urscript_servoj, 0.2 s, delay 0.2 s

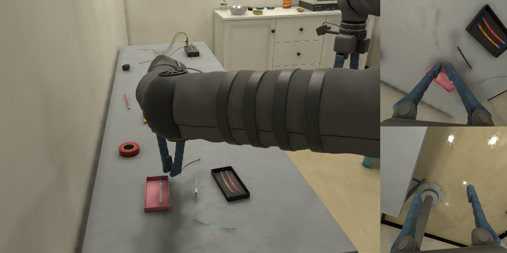R joints 86 33 -81 87 127 -119 75, 584 -168 984, 0 0 -100, 33 -95 0, 124. L joints 79 39 -90 63 -125 99 -79, 636 345 845, -4 2 -100, -96 -29 4, 12. Camera -91 629 1353, 81 -38 -44, -44 -90 -3
servoj([1.4998, 0.5795, -1.4156, 1.5261, 2.2094, -2.0773, 1.3102]) # right
rq_move(0) # right
servoj([1.3744, 0.6850, -1.5728, 1.1078, -2.1772, 1.7278, -1.3798]) # left
rq_move(230) # left

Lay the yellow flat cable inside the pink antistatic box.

servoj([1.3614, 0.6369, -1.5753, 1.0526, -2.1501, 1.6481, -1.5815]) # left
